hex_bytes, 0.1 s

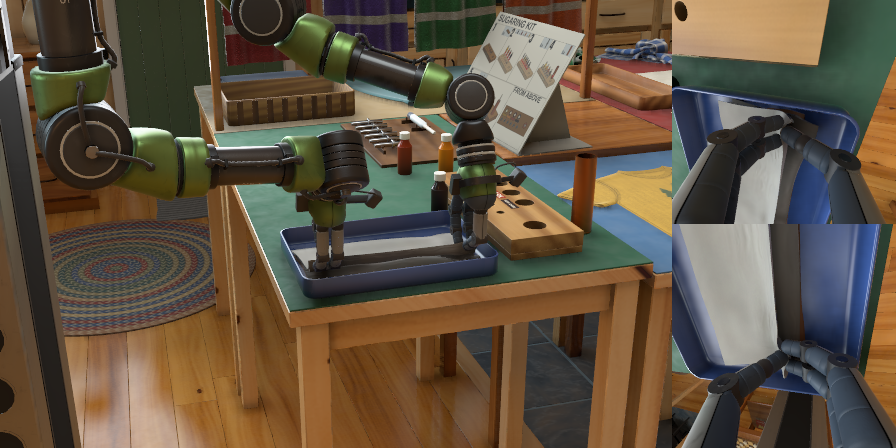R -35 552 1271, -7 97 25, 22 26 -94, 0, tips 0 -4 142, 12 6 144, -12 7 144. L 200 552 1327, -6 97 25, 22 26 -94, 0, tips 0 5 142, 12 -9 144, -12 -8 145. Base. Camera 1389, -1 36 93, 100 3 0

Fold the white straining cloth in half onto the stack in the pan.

7F780F7F3800800800F1680079882780085A81A80084D81A80380F7FC800800800EEB8008758288007B281C8007A6827800800800
